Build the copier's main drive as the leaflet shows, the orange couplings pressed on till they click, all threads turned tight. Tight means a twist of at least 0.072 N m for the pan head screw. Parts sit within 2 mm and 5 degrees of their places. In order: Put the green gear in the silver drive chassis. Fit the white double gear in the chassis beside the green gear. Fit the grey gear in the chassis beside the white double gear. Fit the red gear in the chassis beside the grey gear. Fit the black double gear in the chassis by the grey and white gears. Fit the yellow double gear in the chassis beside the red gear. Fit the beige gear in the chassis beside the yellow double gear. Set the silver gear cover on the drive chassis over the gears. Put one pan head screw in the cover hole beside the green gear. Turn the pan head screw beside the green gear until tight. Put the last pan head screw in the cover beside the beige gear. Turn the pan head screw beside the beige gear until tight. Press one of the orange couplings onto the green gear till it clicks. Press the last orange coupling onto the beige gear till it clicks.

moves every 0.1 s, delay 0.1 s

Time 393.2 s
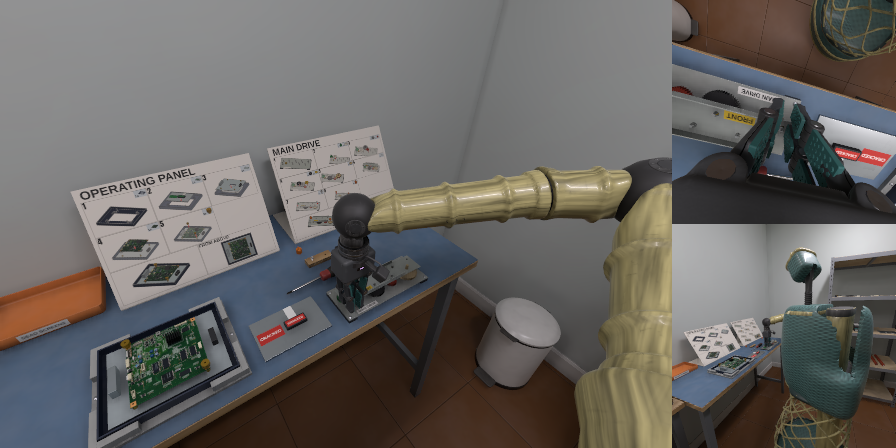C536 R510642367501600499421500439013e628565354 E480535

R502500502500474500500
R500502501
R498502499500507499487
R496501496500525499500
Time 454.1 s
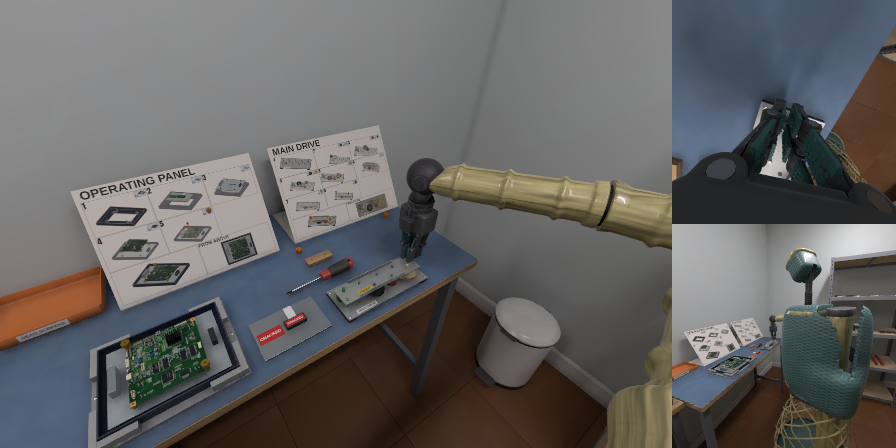C536 R553643408501600499556499417008e648573337 E480535

hold
hold
R498499502500484500510
R497498503500466500505
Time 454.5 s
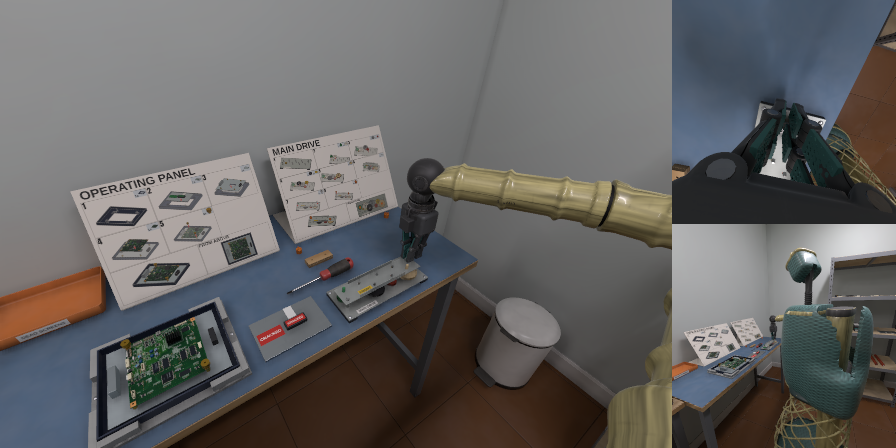C536 R553643408501600499555499417008e648573336 E480535

R495498503500455500500
R494499503500451500500e496503505
R493500502500449500500
R493500501500449500500
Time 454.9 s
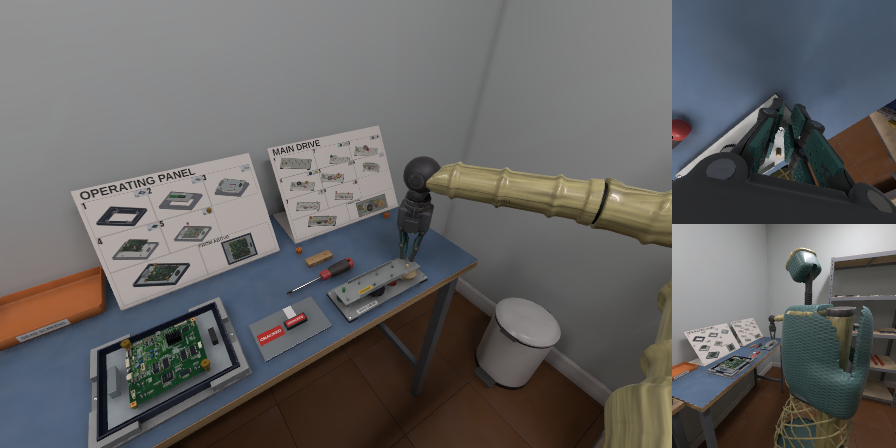C536 R551642409501600499596498471013e647573338 E480535

R493499500500449501500
R493499498500448501500
R493500497500448500500
R494500496500449500500e497502503
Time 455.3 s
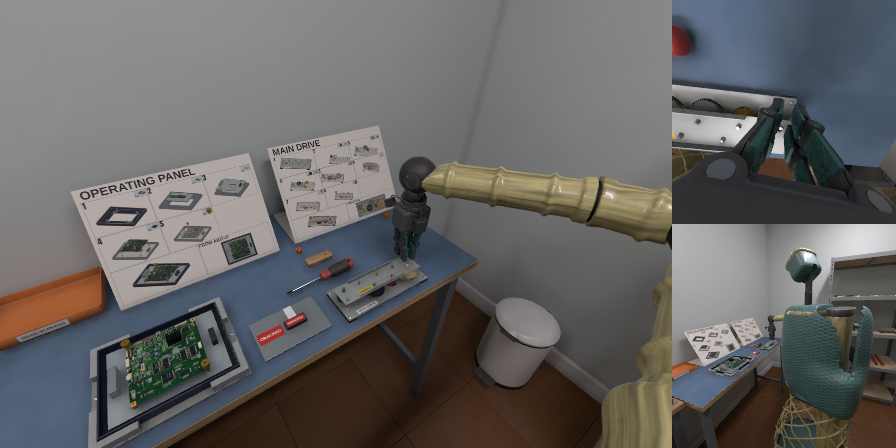C536 R548642409501600499588500548013e645572340 E480535

R495500494500449500500e499503501
R497500493500449500500e501501499
R497499494500448500500e500501500
R498499494500448500500e501502499
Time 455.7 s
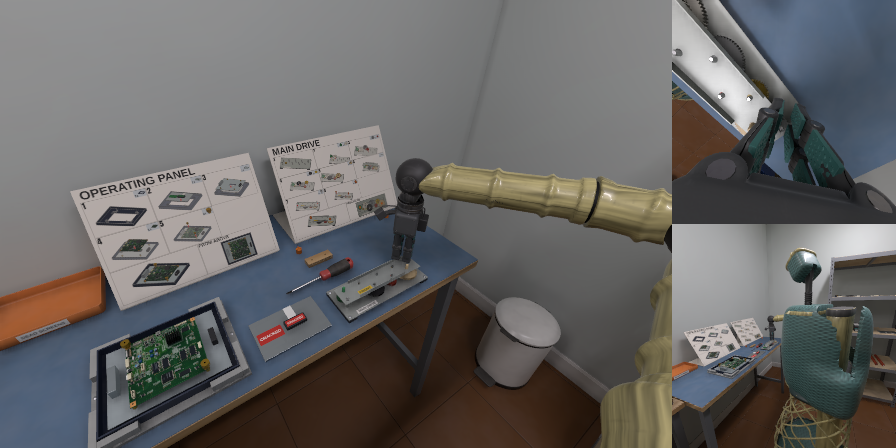C536 R546642407501600499528501596013e645573340 E480535

R500499493500449500500e503503497
R501499494500456500500e504501496
R501500495499465500500
R500500497499479500500
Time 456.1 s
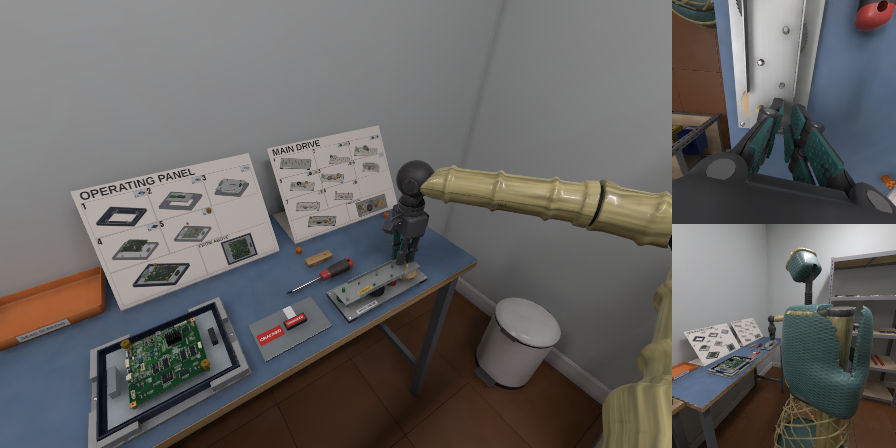C536 R546642404501600499458501591013e646573339 E480535

R499500499500493500487
R499500501500512500500
R499500503500530500500
R499500505500543500500
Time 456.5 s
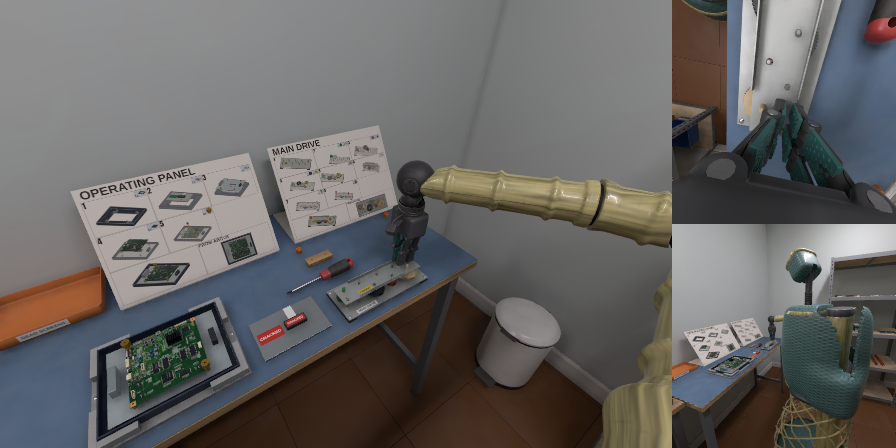C536 R546642404501600499460502591008e646573339 E480535

R499500506501550500500e497501503
R501500506501552500500e498502502
R502500506500552500500e499500501
R503500506500552499500e498500502
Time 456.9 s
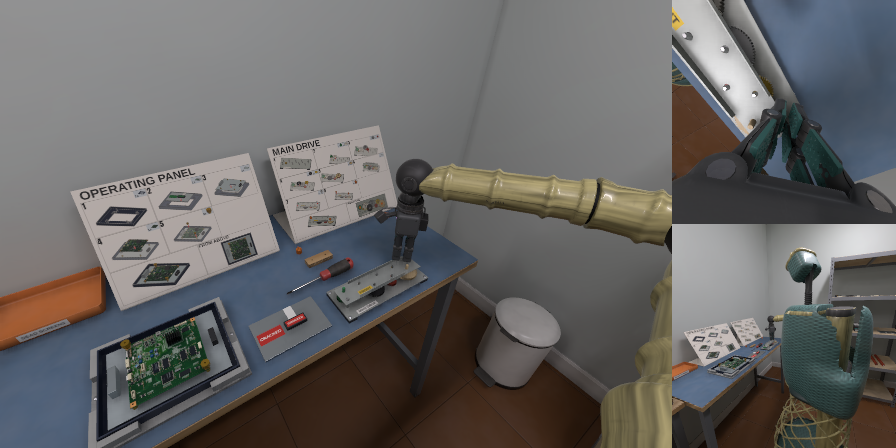C536 R546643407501600499532501595008e645573340 E480535

R504500505500552499500
R505500504501551499500
R505500503501551499500
R506500502501551499500
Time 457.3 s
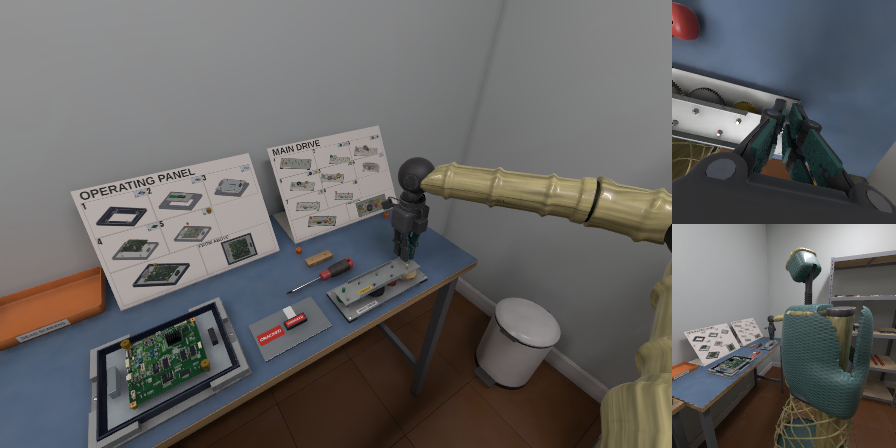C536 R548643409501600499590500543008e645573340 E480535

R506500500500551499500e503502497
R506500499500551499500e503503497
R505500498500551499500e504501496
R505500497501552499500e505502495
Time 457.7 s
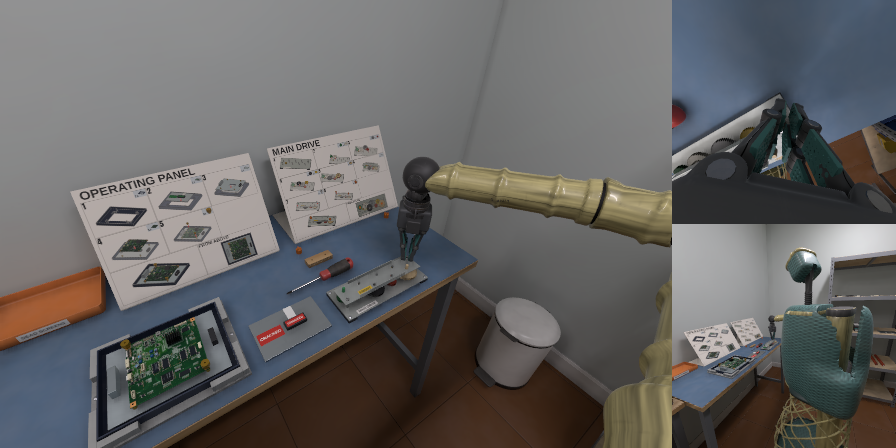C536 R551643409501600499594499467008e646573339 E480535

R504500496500546499500e505501495
R502500496500537500500
R501499497500524500500
R500499499500510500500
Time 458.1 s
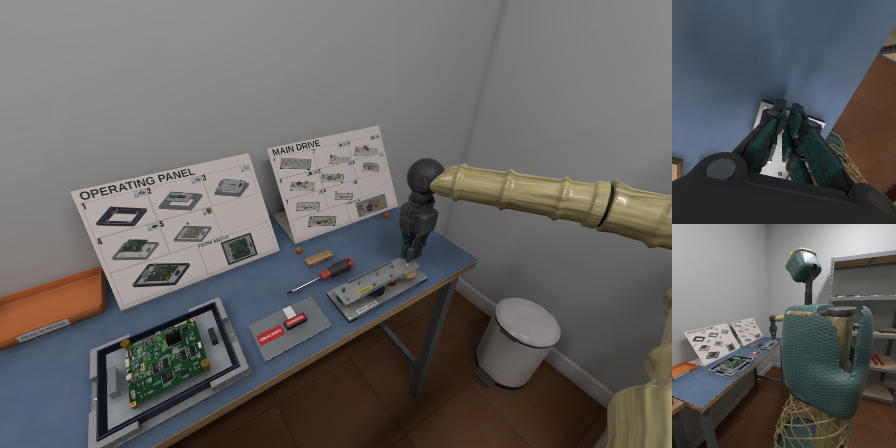C536 R553643408500600499556499417008e648573337 E480535

hold
hold
R498499502500484500510
R497498503500466500505
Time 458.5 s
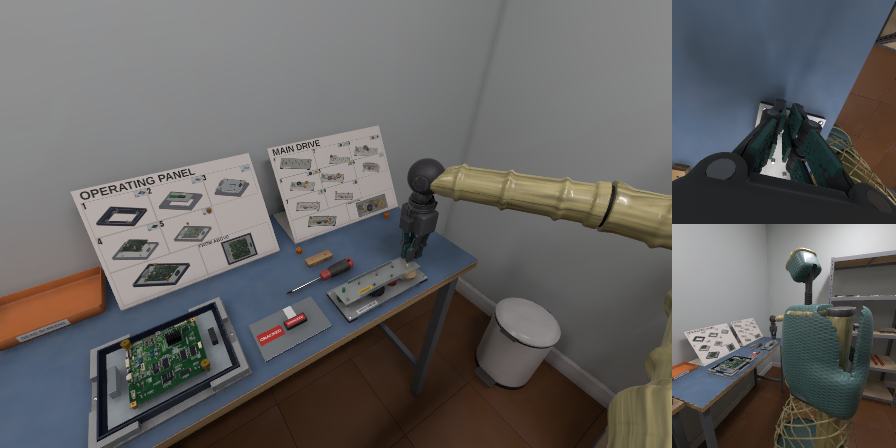C536 R553643408501600499555499417008e649573336 E480535

R495499503500456500500
R494499503500451500500
R494499502500449500500e497502504
R493499501500448500500e497504504
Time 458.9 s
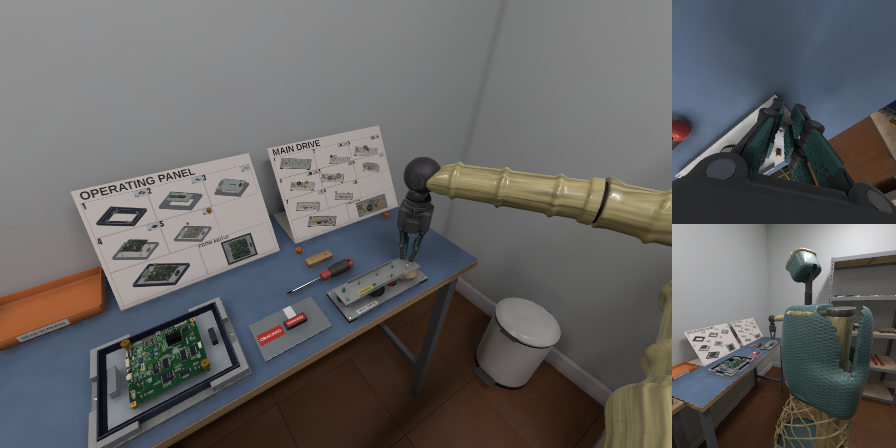C536 R551642409501600499596499471013e647572338 E480535

R493500499500448500500
R493500498500449500500
R492499497500449500500
R493499496500448500500
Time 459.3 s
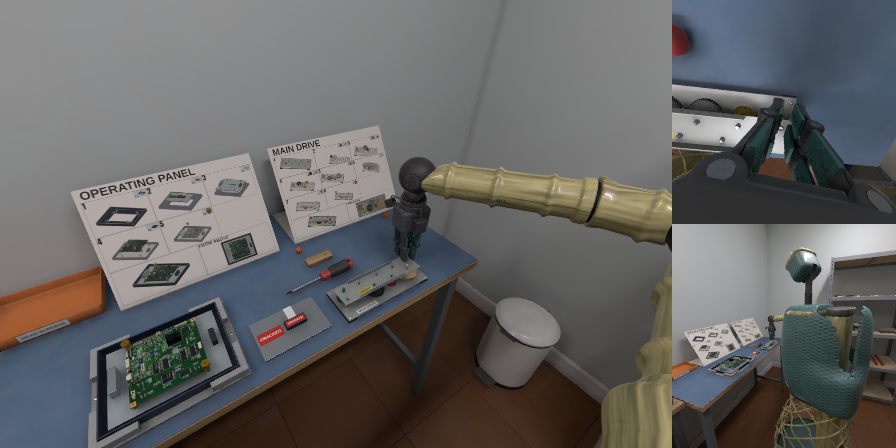C536 R548643409501600499588499548013e645573340 E480535

R495500495500448500500
R497500494500449501500e501504499
R498499493499449501500e501505499
R499500493500449500500e502502498
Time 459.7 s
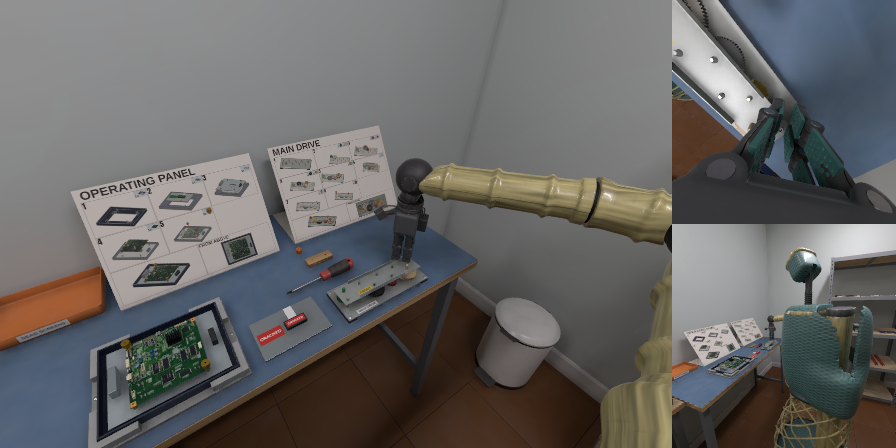C536 R546642407501600499528501596013e645573340 E480535

R499499494500449500500e502501498
R500499494500455500500
R501500495500465500500
R501501497500479500500
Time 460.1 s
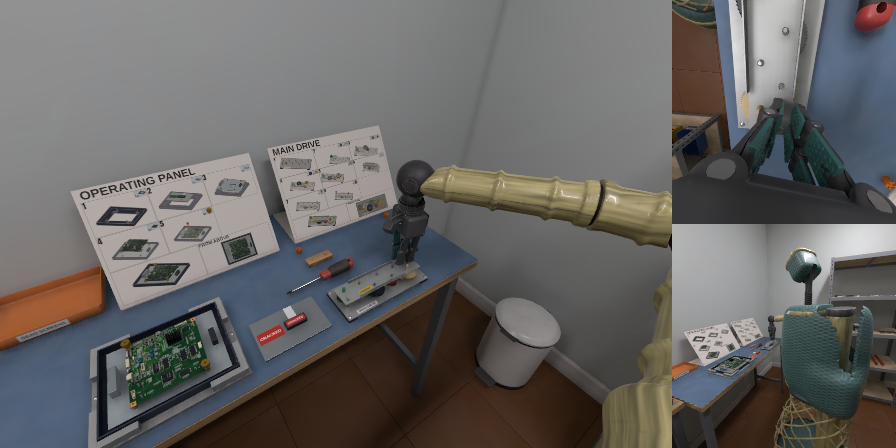C536 R546642404501600499458501591013e646573339 E480535

R500502499500493500487
R498501502500512500500
R497500504500530500500
R498500507500543500500
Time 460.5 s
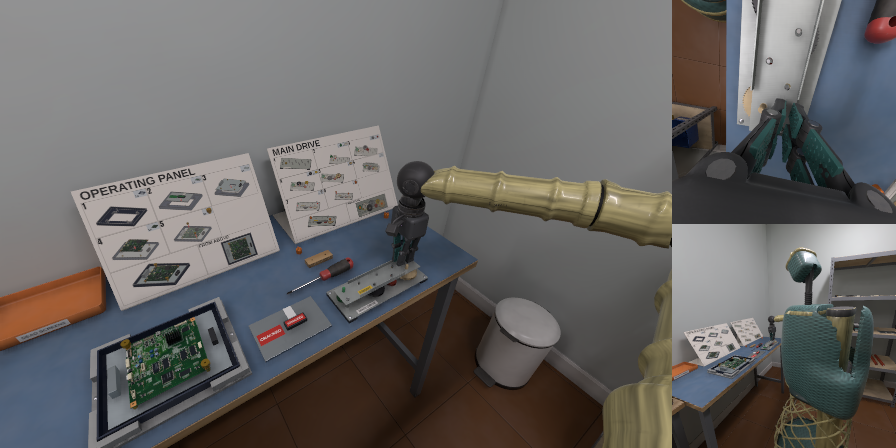C536 R546643404501600499460501591008e646573339 E480535

R499500508500549500500e496501504
R501500509501552500500e497502503
R502500509501552500500e499500501
R504500508501552499500
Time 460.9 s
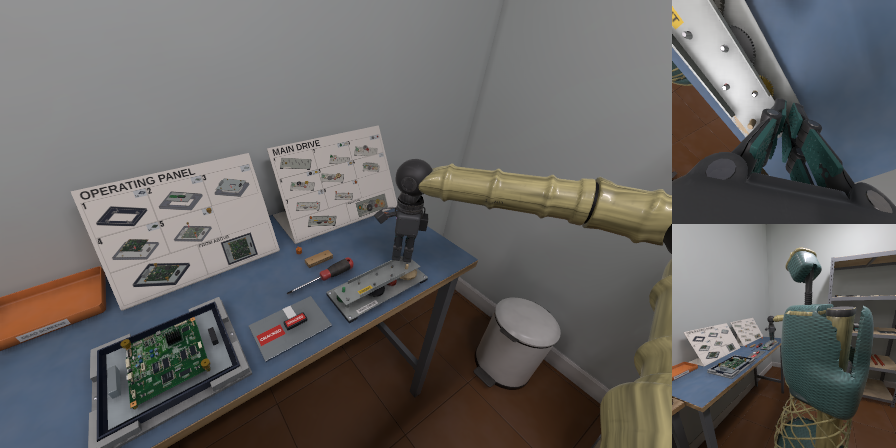C536 R546643407501600498532502595008e645573340 E480535

R505500507501552499500
R506500505501552499500
R507500504501552499500e503502497
R508500502501552499500e504503496
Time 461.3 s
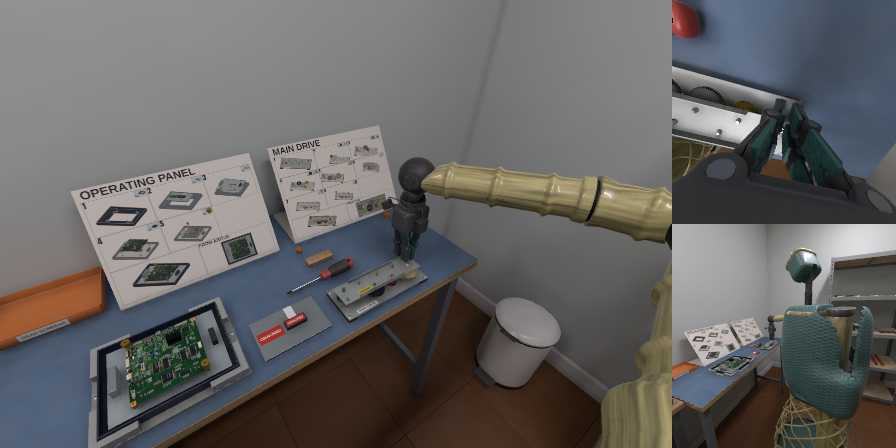C536 R548643409500600498590500544008e645572340 E480535

R509500500501553499500e506502494
R509500499500553499500e506501494
R508500497500552499500e505502495
R507500496500551498500
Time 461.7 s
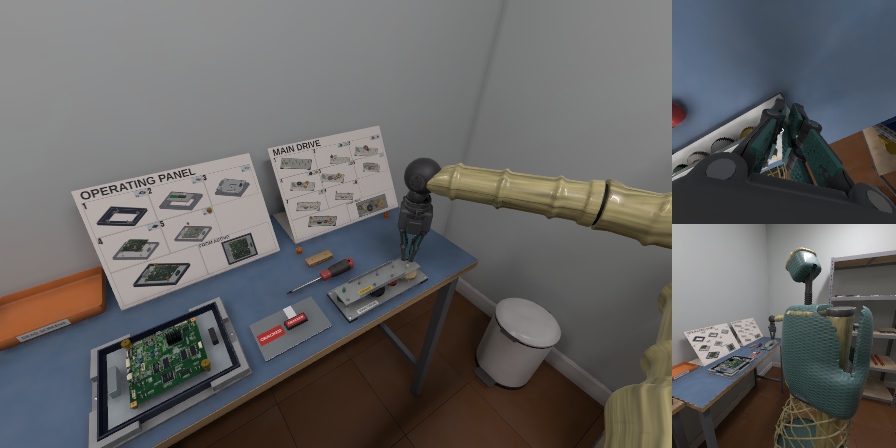C536 R551643409500600499594500467008e647573338 E480535

R506500495500546498500
R505500495499538499500
R504500495499526499500
R503500497499512499500
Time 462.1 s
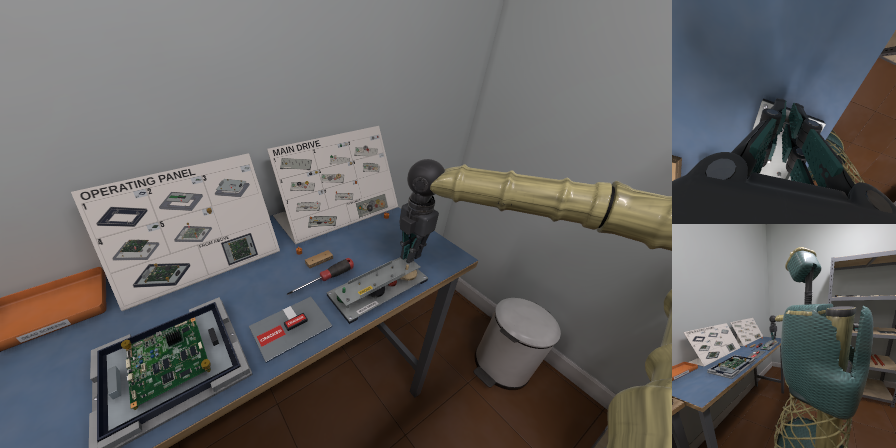C536 R553643408500600499557499418008e649573336 E480535

hold
R502500498500501499500
hold
hold
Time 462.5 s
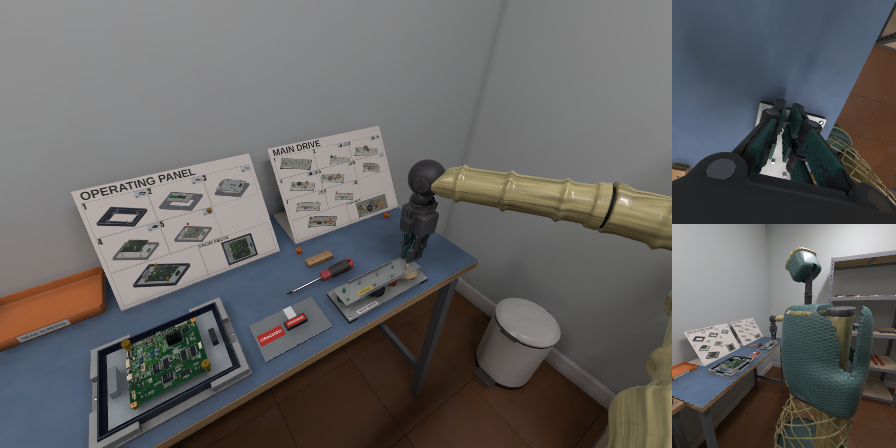C536 R553643407500600500552500415008e649573336 E480535

R499499501499483499510
R497498503499466499505
R495498504500456500500e494501506
R493498503500450500500e496503505
